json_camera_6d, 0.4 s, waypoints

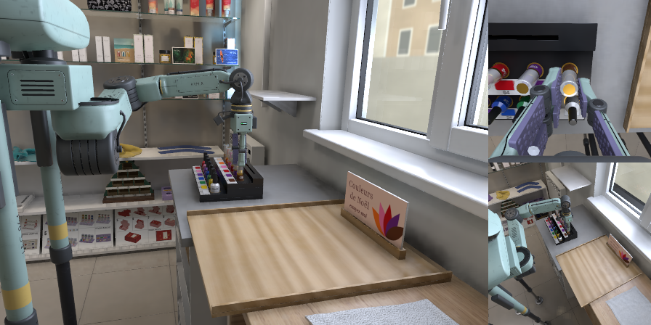R -12 -9 1125, -2 97 25, 21 25 -94, 19. Base. Camera 402, 2 -97 -25
{"arm": {"position": [-0.012, -0.009, 1.125], "rotation": [0.977, -0.035, 0.208, 0.210, 0.251, -0.945], "gripper": 0.019}, "base": [0.000, 0.000, 0.000]}

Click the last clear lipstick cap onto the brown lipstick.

{"arm": {"position": [-0.012, -0.002, 1.127], "rotation": [0.977, -0.035, 0.209, 0.210, 0.251, -0.945], "gripper": 0.010}, "base": [0.000, 0.000, 0.000]}
